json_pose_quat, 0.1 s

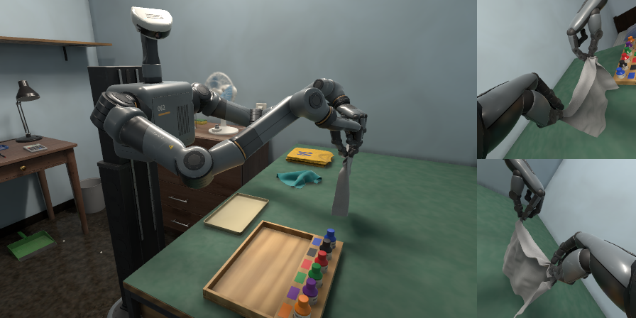R 702 95 277, 22 16 -96, 78 56 28, 0, tips 19 40 123, 25 60 123, 6 50 125, -14 43 56. L 710 278 274, 21 -18 -96, -73 63 -27, 0, tips 15 -36 123, 24 -49 124, 6 -50 123, -14 -43 56. Base. Camera 729 -789 536, -39 86 -33, 91 41 0
{"right": {"position": [0.702, 0.095, 0.277], "rotation": [0.064, 0.451, 0.881, 0.125], "gripper": 0.000, "thumb": [0.019, 0.040, 0.123], "index": [0.025, 0.060, 0.123], "middle": [0.006, 0.050, 0.125], "ring": [-0.014, 0.043, 0.056]}, "left": {"position": [0.710, 0.278, 0.274], "rotation": [0.057, -0.415, 0.900, -0.124], "gripper": 0.000, "thumb": [0.015, -0.036, 0.123], "index": [0.024, -0.049, 0.124], "middle": [0.006, -0.050, 0.123], "ring": [-0.014, -0.043, 0.056]}, "base": [0.000, 0.000, 0.000]}

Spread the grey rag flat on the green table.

{"right": {"thumb": [0.018, 0.054, 0.117], "index": [0.025, 0.056, 0.122], "middle": [0.006, 0.039, 0.119], "ring": [-0.013, 0.043, 0.056]}, "left": {"position": [0.709, 0.278, 0.274], "thumb": [0.018, -0.053, 0.117], "index": [0.023, -0.038, 0.120], "middle": [0.006, -0.046, 0.120], "ring": [-0.013, -0.042, 0.057]}}
